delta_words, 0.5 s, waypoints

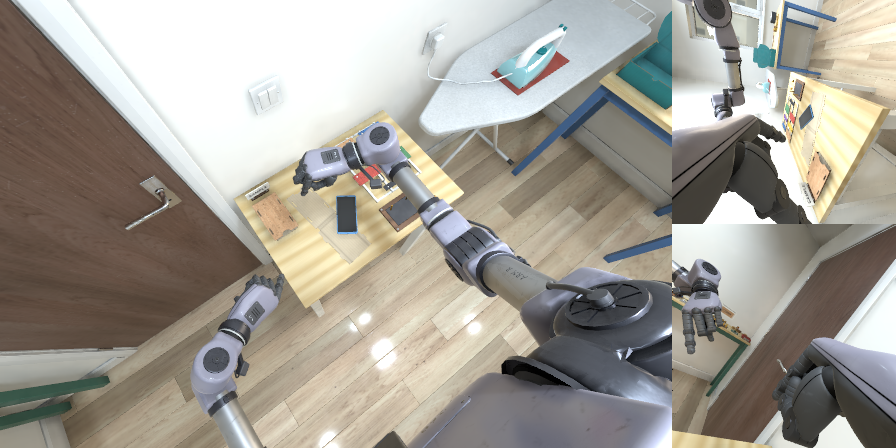R -81 670 350, -54 83 -15, -80 -56 -21, 0, tips 21 44 80, 20 46 124, 5 43 75, -11 40 66, -27 38 60. L -191 748 124, -32 71 63, -85 8 -52, 72, tips 15 12 123, 26 -105 125, 5 -43 74, -11 -40 66, -27 -38 60. Base. Head -38 69. Camera 955, 0 93 36, 100 0 0

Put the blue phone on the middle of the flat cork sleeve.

R right 2 cw 1t500500500i500501501m500500501r500500500l500500500 L right 0 tipright 1 close 1t500500500i500500500m500500500r500500500l500500500 B479368552
